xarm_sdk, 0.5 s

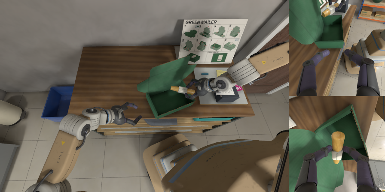R 409 -125 159, 40 20 -89, -79 57 -22, 25, tips 0 -20 146, 0 22 146. L 394 187 179, 1 -79 -62, -100 -1 0, 40, tips 0 29 146, 0 -28 147. Base. Camera 193 235 810, 39 -17 -91, -39 -92 0
right.set_servo_cartesian([409.0, -125.2, 159.1, -166.0, 22.9, -120.5])
right.set_gripper_position(170)
right.move_thumb(0.0, -20.0, 145.6)
right.move_index(0.0, 21.7, 146.0)
left.set_servo_cartesian([393.6, 186.7, 179.4, -179.9, -51.8, -89.5])
left.set_gripper_position(270)
left.move_thumb(0.0, 28.6, 145.6)
left.move_index(0.0, -28.0, 146.8)
base.move(0.0, 0.0, 0.0)

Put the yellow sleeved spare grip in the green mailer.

right.set_servo_cartesian([458.2, -44.5, 128.6, -162.2, 20.2, -91.8])
right.set_gripper_position(70)
right.move_thumb(0.0, -5.7, 140.3)
right.move_index(0.0, -0.2, 137.7)
left.set_servo_cartesian([393.7, 186.9, 179.0, -180.0, -51.8, -89.6])
left.set_gripper_position(273)
left.move_thumb(0.0, 29.1, 145.6)
left.move_index(0.0, -28.7, 147.3)
base.move(0.0, -0.1, 0.0)
